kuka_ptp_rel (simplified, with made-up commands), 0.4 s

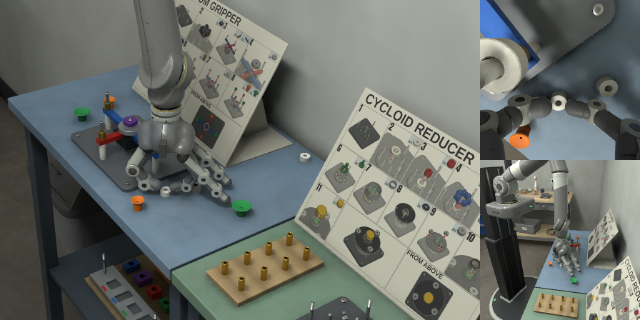R joints -11 53 -14 121 56 15 -43, 479 -18 13, 0 0 -100, 95 -31 0, 15, tips 0 -22 158, 30 121 160, 0 16 160, -30 121 160. Torso joints 920. Camera 224 -1316 962, 25 80 -55, 96 -27 5

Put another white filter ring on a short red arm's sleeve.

PTP_REL {A1 -7.00, A2 -8.22, A3 -5.72, A4 5.26, A5 -7.34, A6 4.91, A7 2.28}
GRIP(0.5)
SET_thumb({thumb_x 0.0, thumb_y 2.7, thumb_z -1.4})
SET_index({index_x 0.0, index_y -7.6, index_z 5.3})
SET_middle({middle_x 0.0, middle_y -2.8, middle_z -1.6})
SET_ring({ring_x 0.0, ring_y -6.1, ring_z 4.1})
